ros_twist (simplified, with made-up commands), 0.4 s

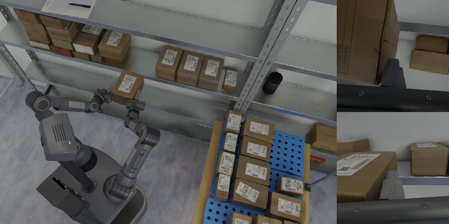R 578 120 1132, 87 49 4, 49 -87 1, 0. L 493 266 1139, 93 15 -34, -19 98 -7, 0. Base. Camera -76 -586 2583, 40 28 -87, 61 -79 2

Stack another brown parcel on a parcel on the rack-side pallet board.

right_twist: {linear: {x: 0.008, y: 0.001, z: -0.004}, angular: {x: 0.00, y: 0.00, z: 0.00}}
right_gripper: {position: 0.000}
left_twist: {linear: {x: 0.008, y: 0.001, z: -0.004}, angular: {x: 0.00, y: 0.01, z: 0.00}}
left_gripper: {position: 0.000}
cmd_vel: {linear: {x: -0.053, y: -0.020}, angular: {z: 0.000}}
